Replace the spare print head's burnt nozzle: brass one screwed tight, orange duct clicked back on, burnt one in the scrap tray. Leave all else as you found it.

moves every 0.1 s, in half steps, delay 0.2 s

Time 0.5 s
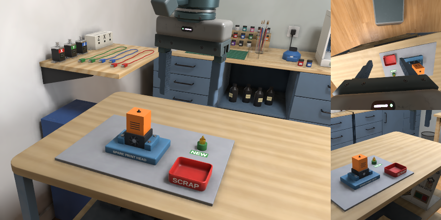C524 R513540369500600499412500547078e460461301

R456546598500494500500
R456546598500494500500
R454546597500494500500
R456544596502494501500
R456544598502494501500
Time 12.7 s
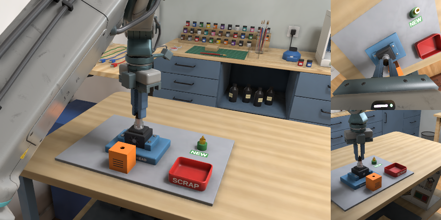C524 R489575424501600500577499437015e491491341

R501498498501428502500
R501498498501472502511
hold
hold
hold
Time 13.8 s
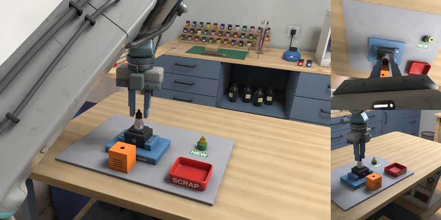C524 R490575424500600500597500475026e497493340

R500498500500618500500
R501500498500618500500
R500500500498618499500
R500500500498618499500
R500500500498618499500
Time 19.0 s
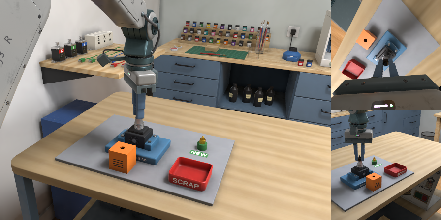C524 R489575424500600500451500587016e466484346

R501498502502382501500
R501498502502380501500
R501496502502380501500
R501496502502382501500
R499496502501382502500
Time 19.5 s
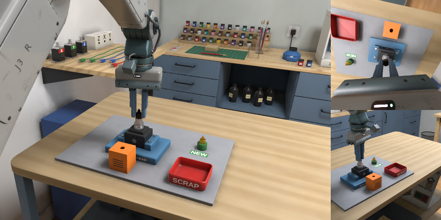C524 R489575424501600500400501498016e473484344

R499496502501382502500
R499496502501382502500
R499496502502382501500
R499496502502382501500
R499496502501382502500
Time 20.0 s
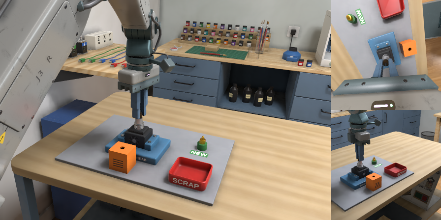C524 R489575424501600500454500411016e481486342

R498496499501382502500e540516491
R498496499502382501500
R498496499502382501500
R498496499501382502500
R498496499501380502500
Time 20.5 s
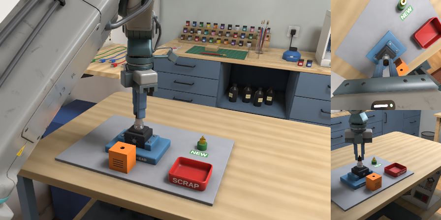C524 R489575424501600500556499417016e490490341

R501496498501388502500
R501496498501430502500
R501496498502474501511
hold
hold
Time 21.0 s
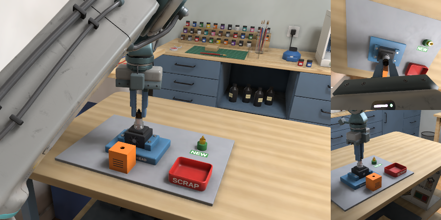C524 R489575425500600500600500496016e497494340

hold
hold
hold
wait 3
R500502500
hold
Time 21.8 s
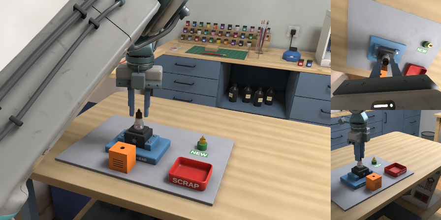C524 R489575424500600501600500498027e498494339

hold
hold
R500500500498546501500
R498500499498594501500
R498498501498616499500
R498498499498618499500
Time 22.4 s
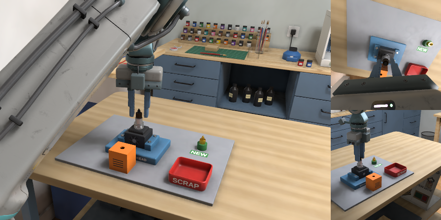C524 R490575424500600500599500486027e497494340

R500500500498618499500
R500500500498618499500
R500500500499618498500
R500500500499618498500
R500500500500618500500
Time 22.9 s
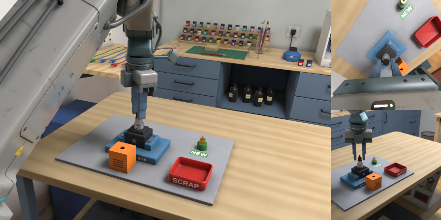C524 R489575424500600500536500407027e488489341

R500500500500618500500
R501500498498616499500e476492506
R500498500498616499500
R502500501498618499500
R500500500498618499500
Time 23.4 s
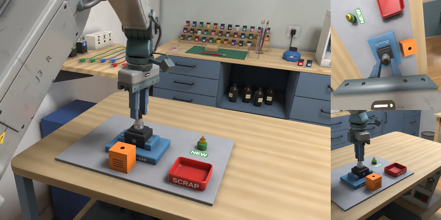C524 R489575424500600500436500423027e480486343

R500500500498618499500
R500500500500618500500
R500500500500618500500
R500500500498618499500
R500500500498618499500
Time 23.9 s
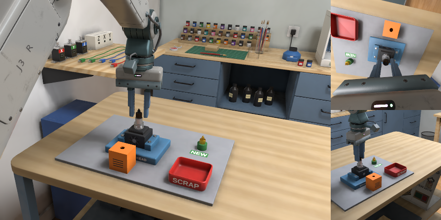C524 R489575424500600500402500519027e472484345

R500500500498616499500
R500500500500616500500
R500500500501618498500
R500500500498618499500
R500500500498618499500
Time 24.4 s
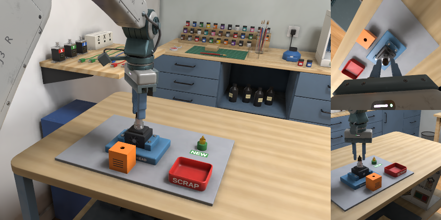C524 R489575425500600500469500595027e465484347

R502500501500618500500
R500500500500618500500
R501498498500618500500
R500500500498618499500e477504508
R500500500498616499500
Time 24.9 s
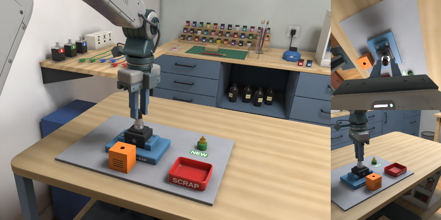C524 R489575425500600500569500572027e457485349

R500500500498608499500
R500500500501570498500
R500500500501528498474
hold
hold
